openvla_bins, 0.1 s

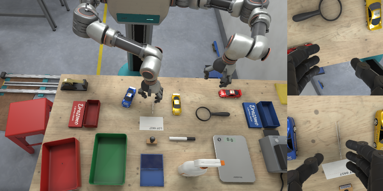R 38 6 937, 5 50 86, 99 10 -11, 41, tips 0 -31 145, 23 28 147, 0 28 147, -23 28 147. L 348 -80 878, -4 47 88, -94 -31 13, 57, tips 0 38 145, 23 -36 146, 0 -37 146, -23 -36 146. Base. Camera 921, 3 -47 -88

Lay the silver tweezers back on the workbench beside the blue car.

123 120 117 128 128 128 81 128 128 128 128 128 128 128 128 128 128 128 128 128 128 128 128 128 128 117 128 128 128 128 128 128 128 128 128 128 128 128 128 128 128
